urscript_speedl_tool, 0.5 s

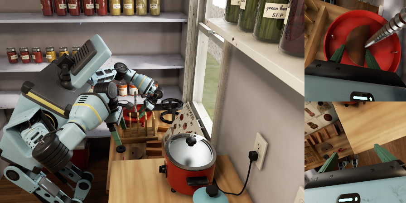R -126 635 924, 26 97 -2, -8 0 -100, 110. L -79 936 1618, -64 77 -6, -11 -1 99, 61. Base. Camera 1004, 0 46 89, 100 -1 0

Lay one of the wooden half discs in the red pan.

speedl(in_tool([0.000, 0.000, 0.000, 0.00, 0.00, 0.00]), a=5) # right
rq_move(0) # right
speedl(in_tool([0.001, -0.002, 0.001, 0.03, 0.00, -0.02]), a=5) # left
rq_move(80) # left
set_base([0.000, 0.000, 0.000])
